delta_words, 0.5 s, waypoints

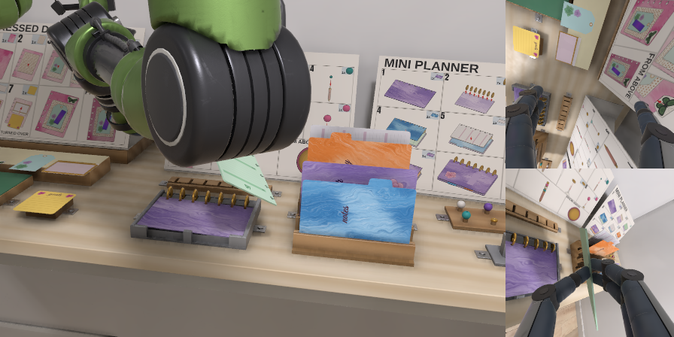R -70 235 792, 78 41 47, 54 -82 -19, 0, tips 0 -6 143, 12 7 146, -12 7 146. L -318 187 1128, 8 100 -3, -5 3 100, 126, tips 0 75 145, 12 -74 147, -12 -74 147. Base. Camera 434, 1 35 94, 100 -3 0

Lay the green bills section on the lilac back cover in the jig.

R left 59 down 76 near 7 tipnear 2 ccw 37 tipright 20t500524486i500477486m500477487 L right 1 tipaway 0 B500500500
